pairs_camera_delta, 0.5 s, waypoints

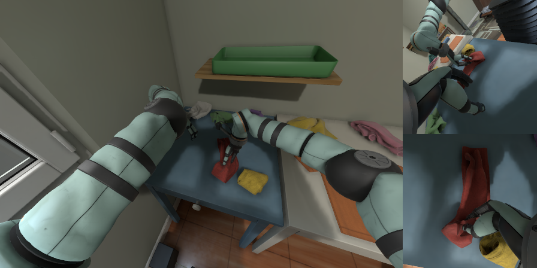R 98 126 561, -48 87 6, 50 22 84, 0, tips 14 36 103, 18 47 105, 4 45 104. L -68 8 608, 8 73 68, -90 -24 36, 52, tips 13 -7 105, 18 -72 106, 3 -72 105. Base. Head 17 29. Camera 1258, -8 -73 -68

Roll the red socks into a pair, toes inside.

R: position x=+1 y=-2 z=-1 grip=+7 thumb thumb_x=-1 thumb_y=-10 thumb_z=+1 index index_x=+0 index_y=+4 index_z=+0 middle middle_x=-1 middle_y=+7 middle_z=+1 | L: position x=+0 y=+0 z=+0 grip=-1 thumb thumb_x=+0 thumb_y=+0 thumb_z=+0 index index_x=+0 index_y=+0 index_z=+0 middle middle_x=+0 middle_y=+0 middle_z=+0 | base forward=+0 left=+0 turn_left=+0.0
